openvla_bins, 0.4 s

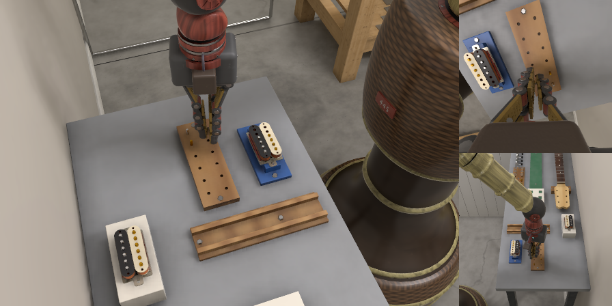R -36 -42 767, 0 59 81, -100 5 -3, 3. Camera 644, 0 -60 -80

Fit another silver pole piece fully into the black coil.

169 118 107 128 128 128 0
